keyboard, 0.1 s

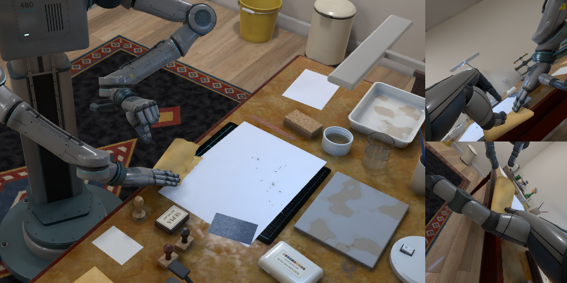R -107 1129 1102, 25 97 -7, 79 -16 59, 93, tips 123 8 34, 27 141 91, 5 150 96, -17 141 93, -39 120 81. L -108 1017 1237, 48 63 -61, -42 78 47, 11, tips 11 -16 122, 18 -50 119, 7 -33 71, -8 -29 64, -17 -31 56. Camera 1104, 4 64 77, 100 -7 0

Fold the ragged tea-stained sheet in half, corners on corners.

L> a5 f15 s1 k3 e2 l2
